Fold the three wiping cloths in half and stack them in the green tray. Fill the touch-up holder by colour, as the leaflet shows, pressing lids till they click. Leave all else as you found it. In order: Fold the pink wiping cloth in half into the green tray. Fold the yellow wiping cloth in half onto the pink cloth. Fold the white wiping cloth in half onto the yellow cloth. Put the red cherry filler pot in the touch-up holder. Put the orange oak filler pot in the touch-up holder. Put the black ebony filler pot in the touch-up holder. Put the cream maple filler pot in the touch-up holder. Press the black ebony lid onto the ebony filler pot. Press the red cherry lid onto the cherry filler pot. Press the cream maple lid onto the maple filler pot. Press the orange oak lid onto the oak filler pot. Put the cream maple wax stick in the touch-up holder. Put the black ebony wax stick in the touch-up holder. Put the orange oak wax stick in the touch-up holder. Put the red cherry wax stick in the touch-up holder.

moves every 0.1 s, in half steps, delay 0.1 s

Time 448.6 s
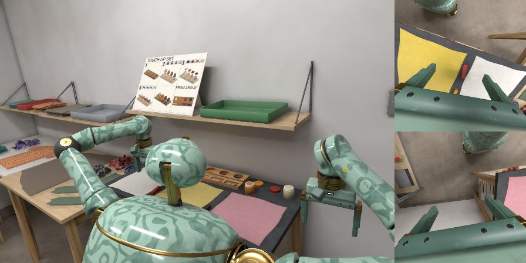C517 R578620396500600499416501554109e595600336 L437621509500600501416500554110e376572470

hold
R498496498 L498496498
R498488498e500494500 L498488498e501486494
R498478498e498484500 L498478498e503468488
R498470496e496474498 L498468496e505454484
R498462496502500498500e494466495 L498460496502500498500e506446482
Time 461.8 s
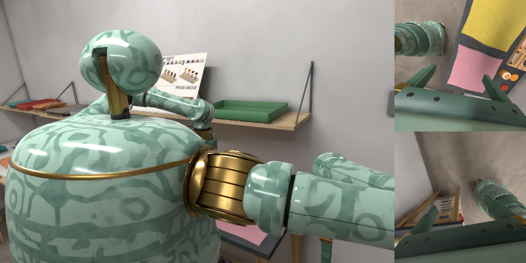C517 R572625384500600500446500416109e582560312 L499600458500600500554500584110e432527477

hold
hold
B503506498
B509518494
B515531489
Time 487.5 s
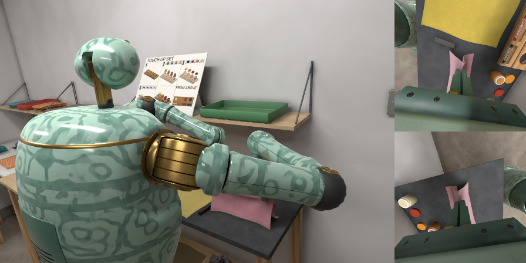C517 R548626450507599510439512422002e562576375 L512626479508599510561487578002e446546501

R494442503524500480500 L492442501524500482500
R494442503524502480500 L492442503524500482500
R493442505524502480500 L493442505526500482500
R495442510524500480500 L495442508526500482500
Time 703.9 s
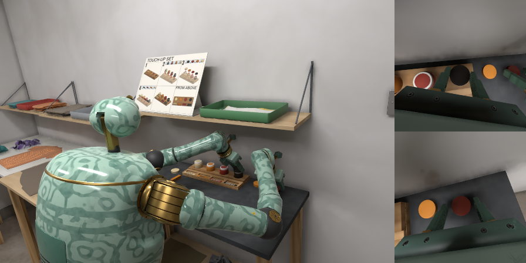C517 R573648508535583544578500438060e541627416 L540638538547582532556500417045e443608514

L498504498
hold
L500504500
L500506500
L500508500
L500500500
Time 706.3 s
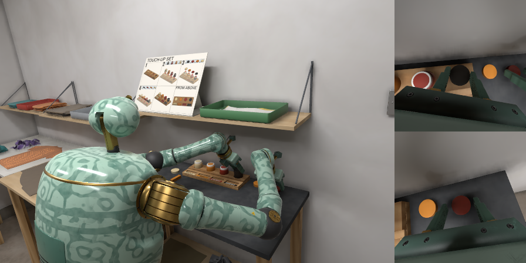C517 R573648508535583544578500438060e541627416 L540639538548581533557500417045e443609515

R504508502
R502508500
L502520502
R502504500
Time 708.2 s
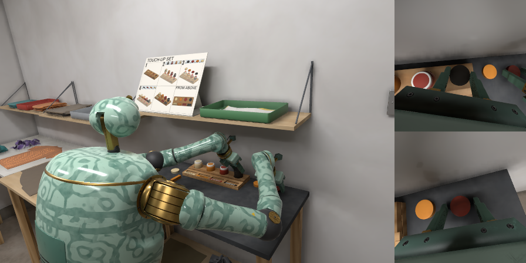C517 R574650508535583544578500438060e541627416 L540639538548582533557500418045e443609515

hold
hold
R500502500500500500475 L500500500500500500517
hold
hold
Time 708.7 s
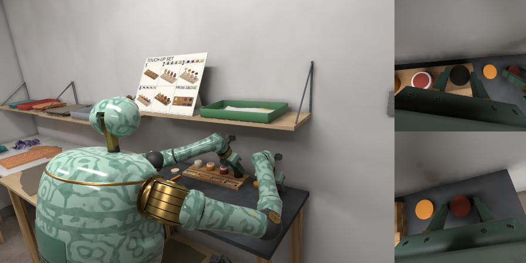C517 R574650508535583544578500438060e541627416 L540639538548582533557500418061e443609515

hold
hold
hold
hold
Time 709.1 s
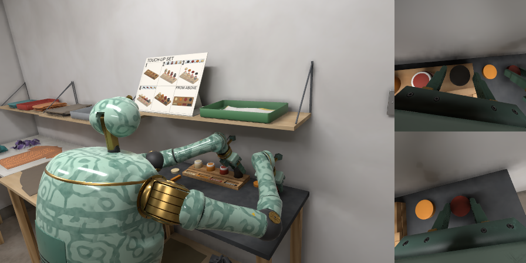C517 R574650508535583544578500438044e541627416 L540639538548582533557500418062e443609515

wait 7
Le499492506
Le497482514
Le494476518
Le497474516
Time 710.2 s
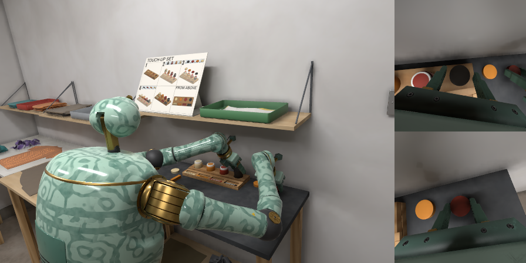C517 R574650508535583544578500438044e541627416 L540639538548581533557500418062e443608516

hold
hold
hold
R500494500 L492488495500500502500
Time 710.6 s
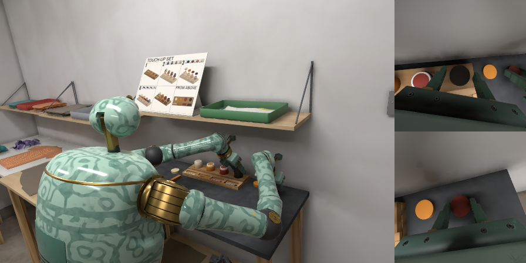C517 R574650508535583544578500438044e541627416 L540639538548582533557500418062e442604518

R498484500 L483478490498500502500e490492517
R492472501 L462478481498498502500e475502536
R486466501 L440486473
R476468502 L429494482500496502500
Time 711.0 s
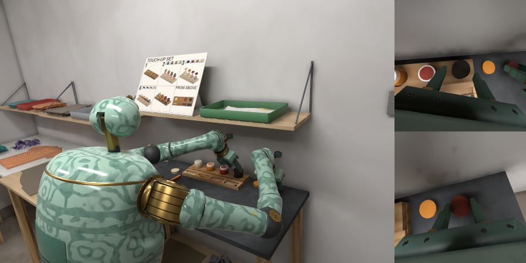C517 R573647508535583544578500438044e542626416 L534635535547582532557500418062e439604522

R466470501 L426498495500494502500
R452474502 L423500507500494502500
R443476505 L422502517498494502500
R441480511 L427502528498492502500
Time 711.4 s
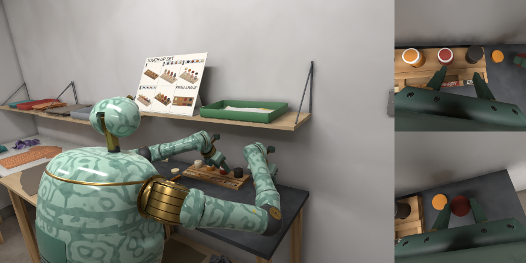C517 R565641509535582544578500438044e542625417 L519634534546582534560500420062e428609533

R445484513 L431502534500492502500
R446488517 L432502538500492502500
R448490520 L432504540500492502500
R448490521 L432506540500492500500
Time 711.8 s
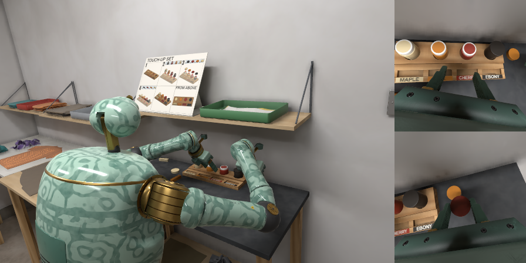C517 R553638512535583544578500438044e541624421 L504635542543582537564500423062e416611541

R450492524 L434506540500492500500
R448492525 L434506542498492502500
R450492526 L434506542498492502500
R450494526 L434508542500492502500
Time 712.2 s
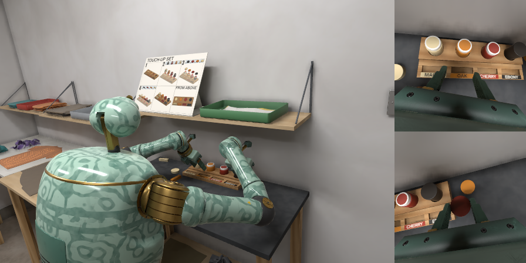C517 R542637517535583544578500438044e539623428 L490636550541583538568500427062e403613547

R449494528e480502540 L434508540500492500500
R449494530 L436508541500492500500
R449496532 L436510543500492500500
R453496532 L438508543500492500500
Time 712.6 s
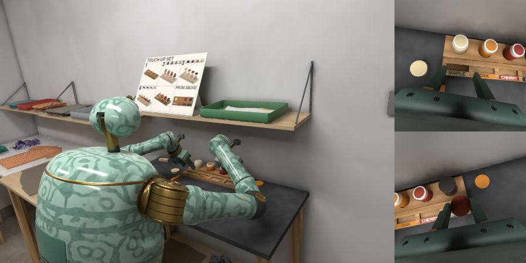C517 R532635523535583544578500438044e535623436 L477638559539582541573500431062e389614550

R455496534 L438508545500492502500
R454496538 L440512545500492502500
R454496544 L444516547500492500500
R455498550 L456528546500494500500
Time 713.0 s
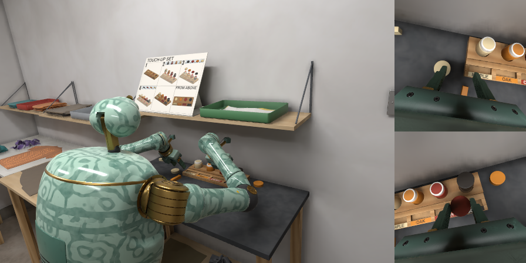C517 R522635531535583544578500438044e530622445 L464641569536583543576500436062e376614551

R461498553 L470536544500496500500
R474498544 L485536533
R488500527 L494526520
R495498512 L499514508
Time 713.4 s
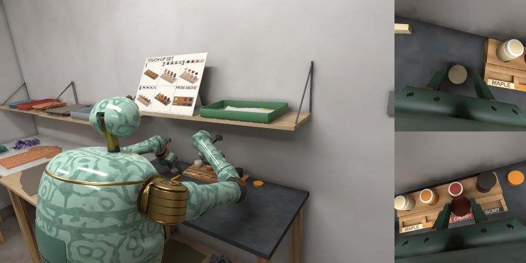C517 R515635541535583544578499438044e523619455 L458648577535583544578500437062e368617550

hold
R500498500
hold
hold
R504500502
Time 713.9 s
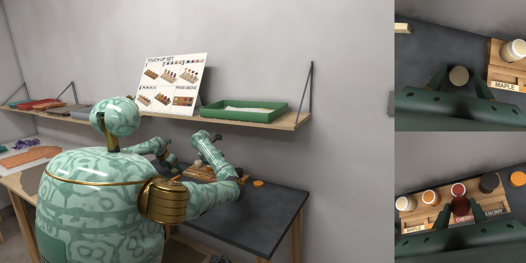C517 R515635542535582544578500438044e522619456 L458649578535583544578500437062e368617549

R507498509 L498500500
R511498515 L498502500
R513498517
R514500519 L498502498
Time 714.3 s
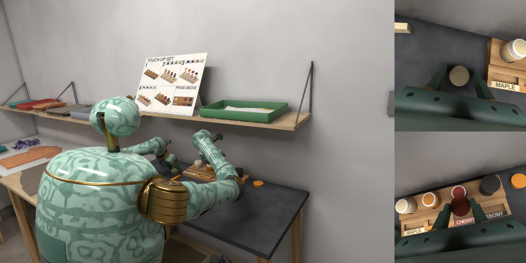C517 R516635544535583544578500438044e522618457 L458649578535583544578500437062e368618549

R516498522
R516498522
R514498519 L500500500
R511500513
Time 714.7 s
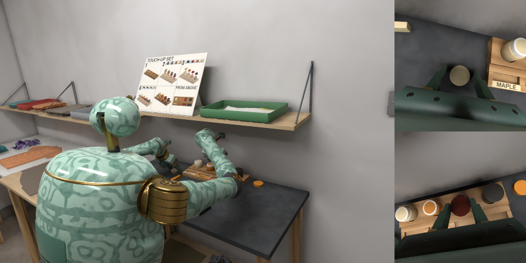C517 R520635548535583544578500438044e520615459 L458650578535583544578500437062e368618549

R507498509
R504498504
hold
hold
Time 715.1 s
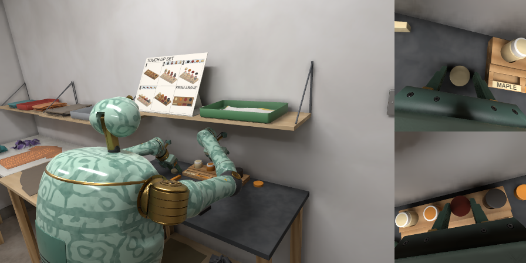C517 R522635551535582544578500438044e519614460 L458650578535583544578500437062e368618549

hold
R502500498
hold
R502502498
R500504498
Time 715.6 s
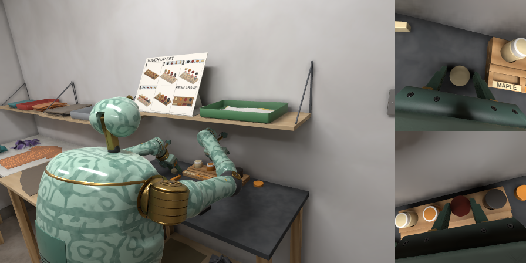C517 R522635551535582544578500438044e520614460 L458650578535583544578500437062e368618549

R500506498
R498504500
R498504500
R498504500
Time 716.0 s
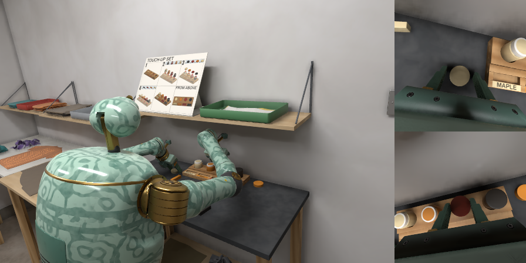C517 R522636551536582544578500438044e520615460 L458650578535583544578500437062e368618549

R500506498
R500508498
R500510500
R500498500
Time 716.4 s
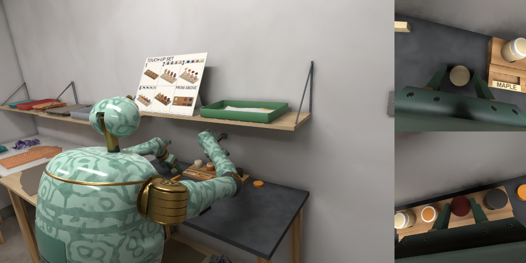C517 R522637551536582545578500438044e520615459 L458650578535583544578500437062e368618549

hold
hold
R498498498
hold
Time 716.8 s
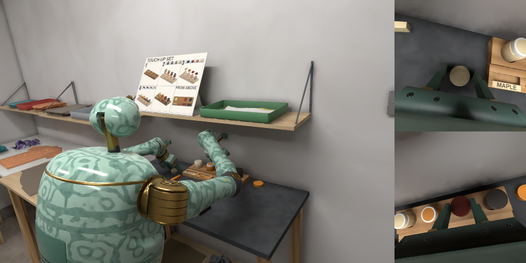C517 R522636551535582544578500438044e520615460 L458650578535583544578500437062e368618549

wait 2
R498498498
R496496496
R497498494
hold
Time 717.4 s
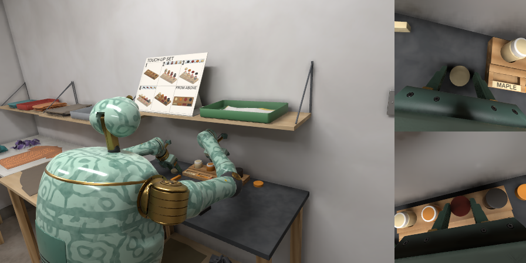C517 R522636550535582544578500438044e520615459 L458650578535583544578500437062e368618549

R498500498
R498502498
hold
R500502498
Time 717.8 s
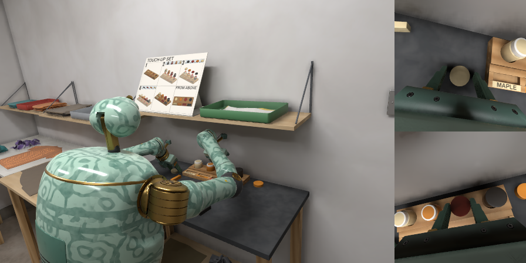C517 R521636550535582544578500438044e520616459 L458650578535583544578500437062e368618549

R500504500
R500504500
R500504498
R498504498
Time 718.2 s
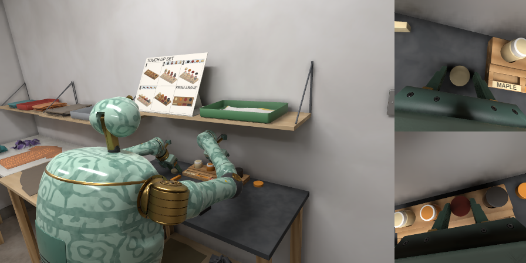C517 R522637550535582544578500438044e520616459 L458650578535583544578500437062e368618549

hold
R500506500
R500506500
R498508498498500502500
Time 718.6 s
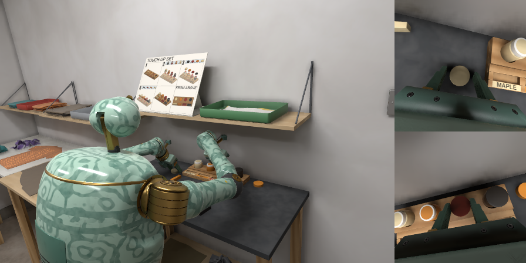C517 R521638550536582545578500438044e520616459 L458650578535583544578500437062e368618549

R500510498
R500500500500500500500
hold
hold
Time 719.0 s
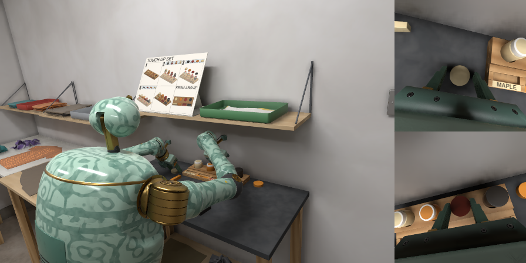C517 R521638550536582545578500438044e520617459 L458650578535583544578500437062e368618549

hold
hold
hold
R500502500498500502500
R500506500
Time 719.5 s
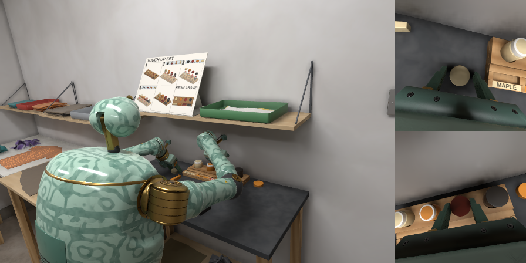C517 R521638550536582545578500438044e520616459 L458650578535583544578500437062e368618549

R500512500
R500514500
R500516500
R502518500
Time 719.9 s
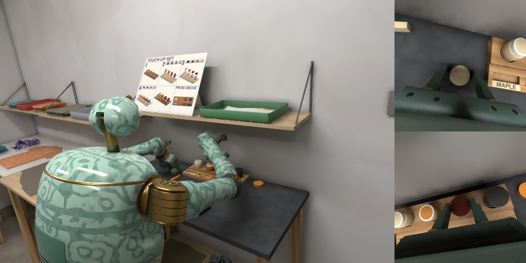C517 R521638550536582545578500438044e520617459 L458650578535583544578500437062e368618549

hold
R502520500
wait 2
R502502502500500500500
hold
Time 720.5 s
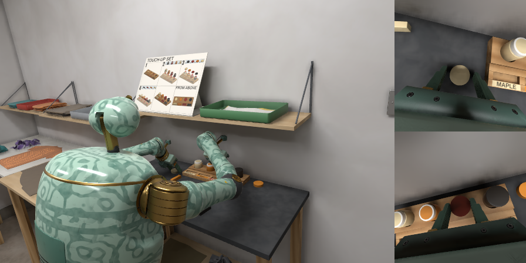C517 R521638550536582545578500438044e520617459 L458650578535583544578500437062e368618549

hold
hold
hold
R500498500
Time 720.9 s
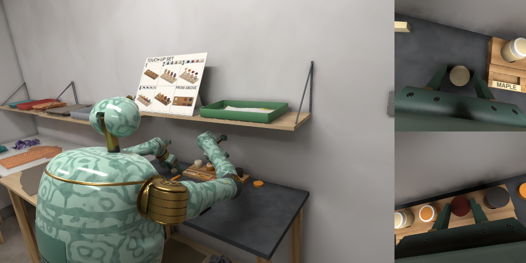C517 R522638550536581545578500438044e520617459 L458650578535583544578500437062e368618549

hold
hold
hold
R500500498500500500514 L498500498500500500494
L498500498500500500473
